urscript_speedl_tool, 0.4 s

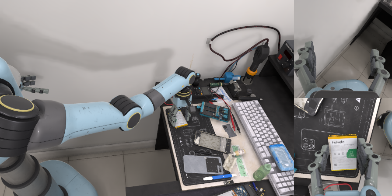R 189 884 599, 4 96 -26, -95 -5 -32, 59. L -436 803 713, 66 54 53, 71 -21 -67, 104. Camera 1656, 4 77 63, 100 -5 0

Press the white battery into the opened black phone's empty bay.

speedl(in_tool([0.005, 0.002, -0.014, 0.00, 0.00, 0.00]), a=5) # right
rq_move(132) # right
speedl(in_tool([0.000, 0.000, 0.000, 0.00, 0.00, 0.00]), a=5) # left
rq_move(0) # left
